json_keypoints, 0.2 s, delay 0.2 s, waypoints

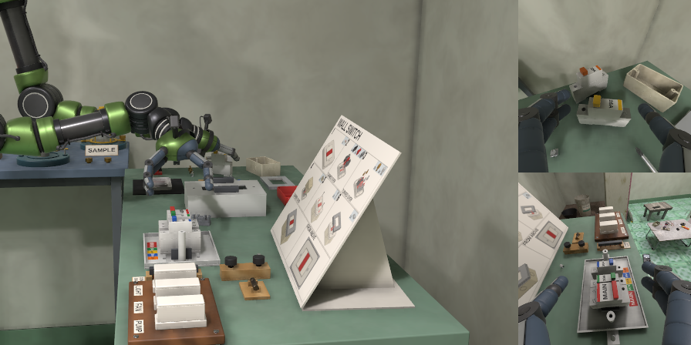R 505 -364 129, 0 -83 -56, -100 0 0, 104, tips 0 -61 145, 12 60 146, -12 60 146. L 659 271 61, 45 73 -51, 85 -53 0, 95, tips 0 57 145, 12 -56 147, -12 -56 147. Base. Camera 423 -1741 468, 17 96 -22, 98 -17 2
{"right": {"points": [505.0, -265.1, 196.3, 566.4, -364.8, 129.1, 442.6, -364.2, 129.1], "thumb": [0.0, -61.3, 145.3], "index": [11.5, 59.7, 146.3], "middle": [-11.5, 59.6, 146.1]}, "left": {"points": [604.9, 183.1, 122.2, 708.2, 240.2, 60.7, 610.1, 301.1, 60.8], "thumb": [0.0, 56.9, 145.4], "index": [11.5, -55.7, 146.5], "middle": [-11.5, -55.7, 146.5]}, "base": [0.0, 0.0, 0.000]}

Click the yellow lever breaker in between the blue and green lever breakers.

{"right": {"points": [505.1, -265.0, 196.1, 566.8, -364.7, 128.9, 442.4, -364.0, 128.9], "thumb": [0.0, -61.5, 145.4], "index": [11.5, 60.2, 146.2], "middle": [-11.5, 59.7, 146.0]}, "left": {"points": [605.4, 182.8, 92.4, 709.0, 239.6, 30.7, 610.7, 300.9, 30.9], "thumb": [0.0, 57.1, 145.4], "index": [11.5, -55.7, 146.4], "middle": [-11.5, -55.7, 146.4]}, "base": [0.2, 0.7, 0.001]}
